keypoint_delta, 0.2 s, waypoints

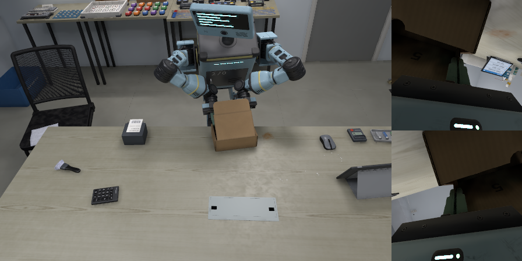R 38 1062 1254, 9 39 -92, 99 -8 6, 2. L 230 1059 1278, 12 40 -91, 98 8 17, 2. Base. Camera 1169, -4 66 75, 100 6 0

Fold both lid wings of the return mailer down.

R497508502504492497495493497 L499507503493492496501493498 B500500500
